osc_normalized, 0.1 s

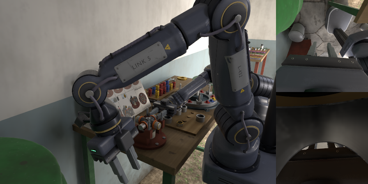R 422 73 946, -1 100 -1, -100 -1 0, 30. L 231 513 1026, -29 -20 -94, -3 -98 21, 36. Base. Camera -25 840 1375, 54 -77 -34, -82 -58 1

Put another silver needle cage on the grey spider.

[0.000, 0.000, 0.000, 0.000, 0.000, 0.000, 1.00, 0.000, 0.000, 0.000, 0.000, 0.000, 0.000, 0.34, 0.000, 0.000, 0.000]
